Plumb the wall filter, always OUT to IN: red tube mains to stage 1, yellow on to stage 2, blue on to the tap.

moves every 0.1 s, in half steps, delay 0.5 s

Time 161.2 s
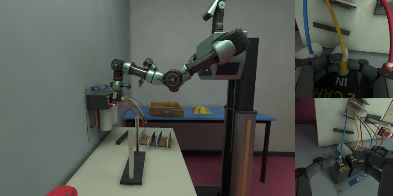C508 R485514549471581449518453414032t500475629i512523631m488524631e562517580 L451540467487599511496511401008t500513628i512490630m488487630e535501445

L495498495
L499498494
L501498496
hold
hold
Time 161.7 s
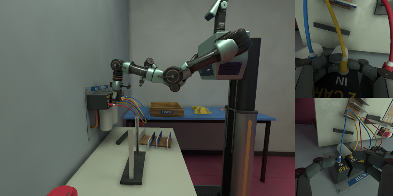C508 R485514549471581449519453414032t500475629i512523631m488524631e562517580 L451540467487598511495511401008t500513628i512490630m488487630e534499445

Lt500489494m500512495
L497498496t500494496i500505497m500507497
L499496496t500504501i500495499m500497499
L501492496t500510501i500490500m500490500
L503480493t500511502i500488500m500489500
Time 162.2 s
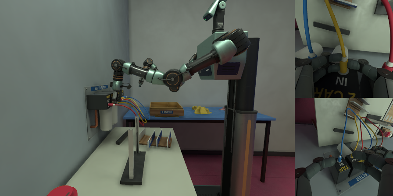C508 R484514549472581449518453414032t500475629i512523631m488524631e562517580 L451540467487598511496511401008t500513628i512490630m488487630e535501445

L509464492502500502500t500509501i500488501m500491501
L513442493506502509500t500504501i500494501m500496501
L514424491509502514500t500501500m500499500
L516416487512502520500
L520422479515504525500
L536450468518504527500
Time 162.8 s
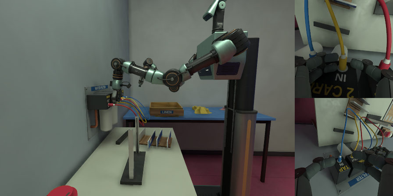C508 R484514549472581449518453414032t500475629i512523631m488524631e562517580 L451537466486598512496511401029t500524630i512479630m488477630e535501445

L555474460517506525500
L564490464515506523500
L564492475515506521500
L554494483510504516500
L538492486506504509500
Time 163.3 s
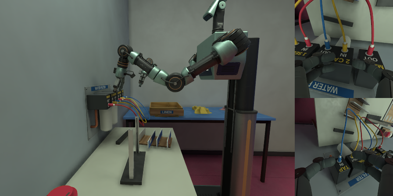C508 R484514549472581449518453414032t500475629i512523631m488524631e562517580 L456518462467591524490522403031t500525630i512476631m488476630e541510442

L519494492
hold
L502500500
hold
hold
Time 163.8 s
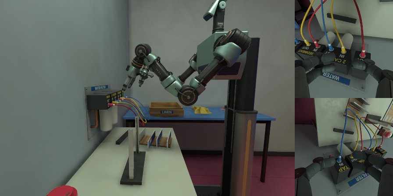C508 R484514549472581449518453414032t500475629i512523631m488524631e562517580 L471515455454581536480530407031t500525630i512476631m488476630e553524435

hold
hold
hold
hold
hold
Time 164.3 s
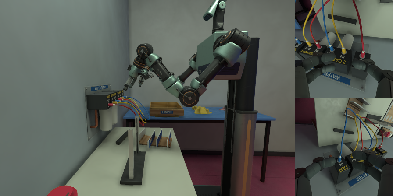C508 R484514549472581449518453414032t500475629i512523631m488524631e562517580 L471515455454581536480530407031t500525630i512476631m488476630e553525434

hold
hold
hold
hold
hold
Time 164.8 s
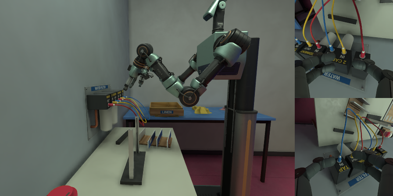C508 R484514549472581449518453414032t500475629i512523631m488524631e562517580 L471515455454582536480530407031t500525630i512476631m488476630e553525434

hold
hold
hold
hold
hold
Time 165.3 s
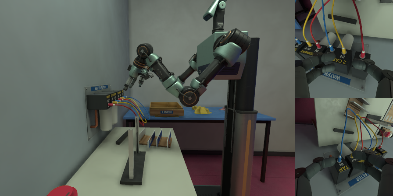C508 R484514549472581449518453414032t500475629i512523631m488524631e562517580 L471515455454582536480530407031t500525630i512476631m488476630e553525434

done
